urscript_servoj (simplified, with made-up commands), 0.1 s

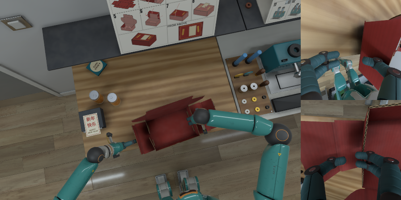R joints 107 54 -85 100 88 -88 -29, 503 -154 73, 3 -18 -98, -15 97 -19, 19, tips 0 -19 130, 12 17 130, -12 18 131. L joints 77 93 -68 116 -61 49 -54, 443 236 79, 9 -56 -83, 11 -82 56, 49, tips 0 34 130, 12 -33 132, -12 -33 132. Torso joints 425. Base. Camera 449 119 1193, 18 -3 -98, -20 -98 0
right: servoj([1.8659, 0.9450, -1.4800, 1.7513, 1.5407, -1.5336, -0.5141])
right: rq_move(216)
right: set_thumb([0.000, -0.019, 0.130])
right: set_index([0.012, 0.017, 0.130])
right: set_middle([-0.012, 0.018, 0.131])
left: servoj([1.3419, 1.6307, -1.1866, 2.0167, -1.0644, 0.8496, -0.9476])
left: rq_move(155)
left: set_thumb([0.000, 0.034, 0.130])
left: set_index([0.012, -0.033, 0.132])
left: set_middle([-0.012, -0.033, 0.132])
set_torso([0.425])
set_base([0.000, 0.000, 0.0000])

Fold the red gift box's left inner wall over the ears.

right: servoj([1.8606, 0.9330, -1.4918, 1.7412, 1.5307, -1.5350, -0.5096])
right: rq_move(206)
right: set_index([0.012, 0.022, 0.133])
right: set_middle([-0.012, 0.022, 0.134])
left: servoj([1.3344, 1.5911, -1.1594, 2.0260, -1.0298, 0.7930, -0.9417])
left: rq_move(154)
left: set_index([0.012, -0.032, 0.132])
left: set_middle([-0.012, -0.032, 0.132])
